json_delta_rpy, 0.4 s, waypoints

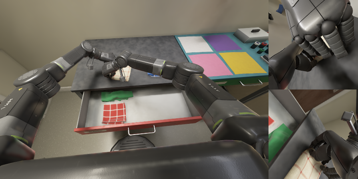R 546 118 876, 36 4 -93, -2 100 4, 1, tips 16 41 123, 21 56 125, 4 58 125, -13 53 122, -27 55 110. L 646 105 875, 32 -10 -94, 2 100 -10, 1, tips 15 -41 123, 21 -58 125, 5 -57 125, -12 -52 122, -28 -54 110. Base. Head -5 56. Camera 73 -5 1411, 54 -5 -84, -9 -100 0

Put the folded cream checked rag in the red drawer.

{"right": {"position": {"x": -1.6, "y": -5.6, "z": 22.2}, "thumb": {"thumb_x": 1.1, "thumb_y": 8.1, "thumb_z": -2.9}, "index": {"index_x": -0.7, "index_y": -7.0, "index_z": -2.0}, "middle": {"middle_x": 0.1, "middle_y": -2.2, "middle_z": -0.8}, "ring": {"ring_x": 0.0, "ring_y": -0.5, "ring_z": 0.0}, "little": {"little_x": 0.0, "little_y": -0.2, "little_z": 0.0}}, "left": {"position": {"x": -1.5, "y": -6.6, "z": 23.8}, "rotation": {"roll": -0.1, "pitch": 0.0, "yaw": 0.0}, "grip": 0.00, "thumb": {"thumb_x": 0.9, "thumb_y": -9.6, "thumb_z": -3.4}, "index": {"index_x": 0.0, "index_y": 7.2, "index_z": -2.6}, "middle": {"middle_x": 0.1, "middle_y": 4.1, "middle_z": -1.9}, "ring": {"ring_x": 0.0, "ring_y": 0.4, "ring_z": 0.0}, "little": {"little_x": 0.0, "little_y": 0.8, "little_z": 0.0}}, "base": {"forward": 0.0, "left": -0.1, "turn_left": 0.0}, "head": {"pan": 0.2, "tilt": 0.0}}
